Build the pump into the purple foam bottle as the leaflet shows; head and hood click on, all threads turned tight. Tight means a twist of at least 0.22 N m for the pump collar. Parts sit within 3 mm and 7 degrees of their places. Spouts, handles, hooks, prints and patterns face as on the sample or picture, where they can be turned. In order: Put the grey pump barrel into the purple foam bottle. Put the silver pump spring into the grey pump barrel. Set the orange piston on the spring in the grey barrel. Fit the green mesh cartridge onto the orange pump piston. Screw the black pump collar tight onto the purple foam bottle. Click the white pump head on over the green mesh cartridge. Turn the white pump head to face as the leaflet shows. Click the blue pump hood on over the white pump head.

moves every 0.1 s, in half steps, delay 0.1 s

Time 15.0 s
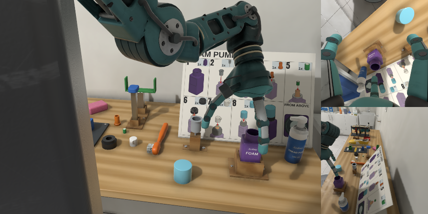C526 R545577386500600500474500597148t500416653i573542653m427542653e494517356

hold
R497500505500496500500t500506500i495497500m505497500
R494500510500490500500t500512500i490494500m510494500
R489502520500476500500i490494500m510494500
R482504532502462499500t500509500i491495500m509495500
R477504544502452499500t500506500i491495500m509495500
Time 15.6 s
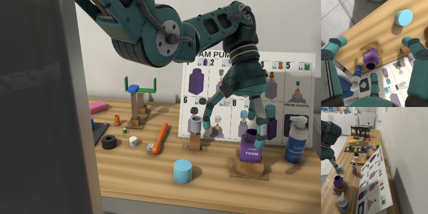C526 R544577389500600500462500593129t500427653i563536653m437536653e492517357

R472504551500442500500t500505500i491495500m509495500
R469502554500438500500t500505500i491495500m509495500
R469504552500438500500t500507500i491495500m509495500
R470504552500438500500t500508500i491495500m509495500
R471506553500436500500t500508500i490494500m510494500
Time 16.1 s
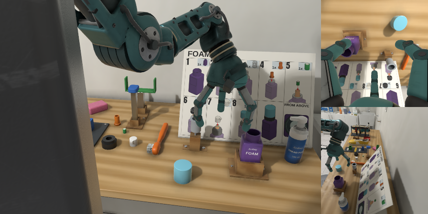C526 R536578403499600500420500560103t500437653i550529653m450529653e485520359

R470508552502436501500t500508500i490494500m510494500
R472512549502438501500t500508500i490494500m510494500
R474512549500440500500t500508500i490494500m510494500
R474508550500440500500t500508500i490494500m510494500
R476506550502444499500t500511500i495497500m505497500
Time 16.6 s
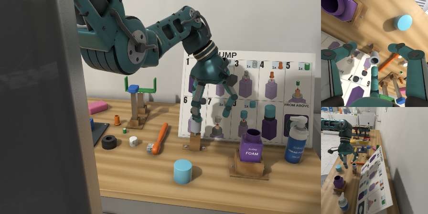C526 R528581416499600499400499506073t500449653i536521653m464521653e479522360

R481506545502454499500t500512500i495497500m505497500
R486510533502466499500t500512500
R491516519502480499500t500503499i493496498m507496498
R494516508502490499500t500510497i485492495m515492495
Rt500503499i498499499m502499499
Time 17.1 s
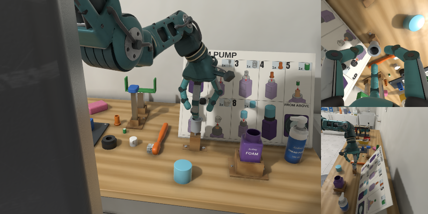C526 R524584425500600499404500473051t500463652i528516652m472516652e477521362

R500502500t500502500i505503501m495503501
hold
Rt500499501
R501504502
R501514502
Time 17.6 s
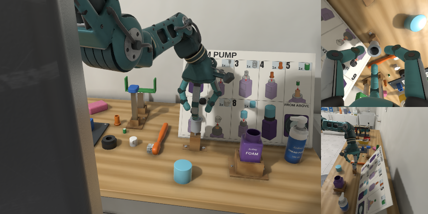C526 R524584425500600500404500472052t500466652i529517652m470517652e477521362

R500526500
R500538500
R500538500t500506500i495497500m505497500
R500528500t500512500i490494500m510494500
R500516500t500512500
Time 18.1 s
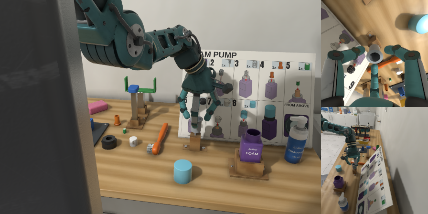C526 R524592426500600500404499472048t500469652i528516652m472516652e478520363

Rt500502500i499499500m501499500
Rt500504498i494497498m506497498
Rt500503500i498499500m502499500
Ri497498500m503498500
Rt500499500i501500500m499500500
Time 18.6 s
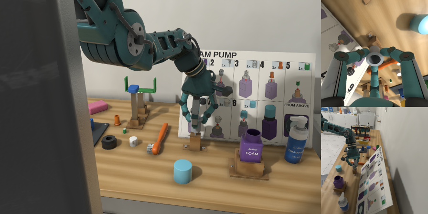C526 R524594426500600500404500472029t500478652i520512652m480512652e478520364

Rt500502499i495497498m505497498
R500494500t500506497i490495496m510495496
R501482502t500508496i489494495m511494495
R500462500
R498446501t500507497
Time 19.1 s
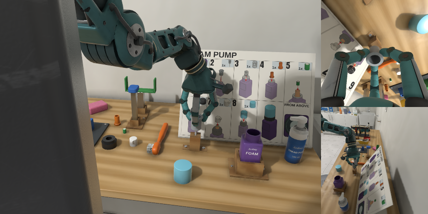C526 R524591426500600500404500472026t500479651i519511651m481511651e478520364

R500438500
R501438498
R515446488
R536456474500496500500
R555462458500492500500
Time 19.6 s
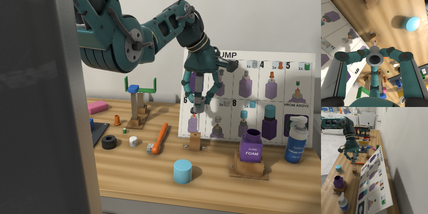C526 R526576424500600500404500472026t500479651i519511651m481511651e478522362

R568460446501490502500
R576456442501490502500
R577454442501490502500
R574456443500490500500
R572462443500492500500
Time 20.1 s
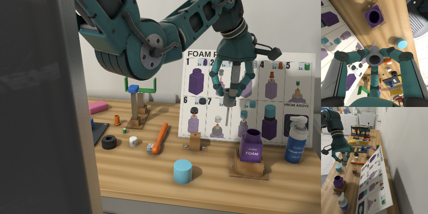C526 R545564410499600501407499463026t500479651i519511651m481511651e486522355

R564474452500492500500
R550492462
R531520477499498498500
R514544490499498498500
R501560498
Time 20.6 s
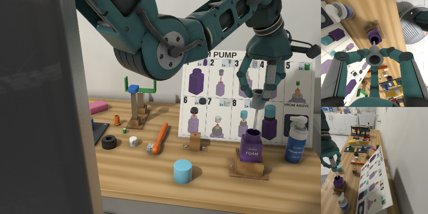C526 R558563400499600501409499458026t500479651i519511651m481511651e494520351

R498564501
R498556501
R500540500
R500524500
hold
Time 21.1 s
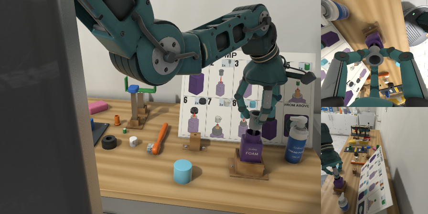C526 R558577400499600500409499458026t500479651i519511651m481511651e493522349

hold
hold
hold
R500508500499500502500
R498514501499502502500
R500512500501514502500
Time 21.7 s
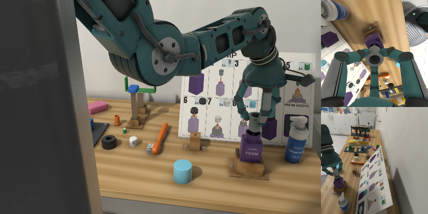C526 R558578400499600500409499458026t500479651i519511651m481511651e493522349

R500508500500528500500
R498506501500548500500
R498504501500564500500
R498504501500570500500
R500502500500568500500
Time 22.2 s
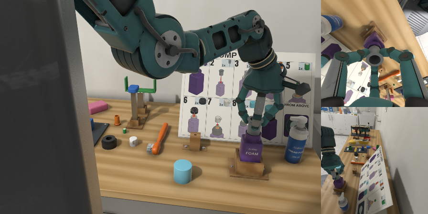C526 R558581400498600501401498490026t500479651i519511651m481511651e493520353

R500504500498554501500
R500502500498538501500
R500502500500520500500
hold
hold
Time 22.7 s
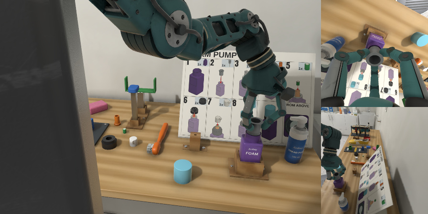C526 R558581400498600501405498533026t500479651i519511651m481511651e496514358

R498498501500500500500
hold
hold
R500508500
R500514500
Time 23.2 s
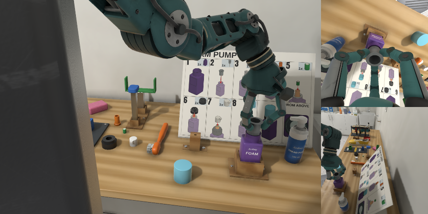C526 R558581400498600501406498533026t500479651i519511651m481511651e496514358

R500516500t500506498i491494496m509493496
R500516500t500505499i493495497m507495497
R500512500t500502499i498498499m502498499
R500506500t500500499i501500500m499500500
R500504500t500499500
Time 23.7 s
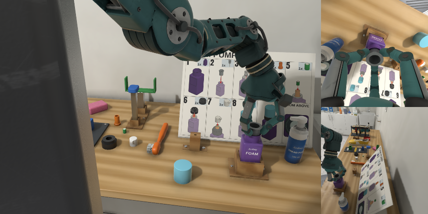C526 R558585400498600501406498533027t500479652i519511651m481511652e497513359

R500506500t500498500i501501500m499501500
Rt500497500i502501500m498501500
Rt500493500i505503500m495503500
Rt500491500i508504500m493504500
Rt500492501i507504501
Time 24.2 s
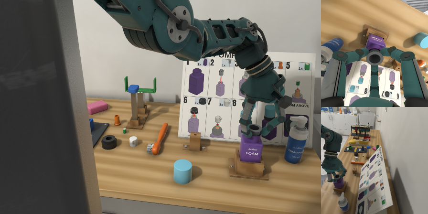C526 R558586400498600501406498533034t500475651i522513652m478513652e497513359

Rt500496501i504502501m497502501
Rt500499501
Rt500502500i498499500m501499500
R498488501t500505500i496498500m504498500
R494476500500498500500i496498500m504497500
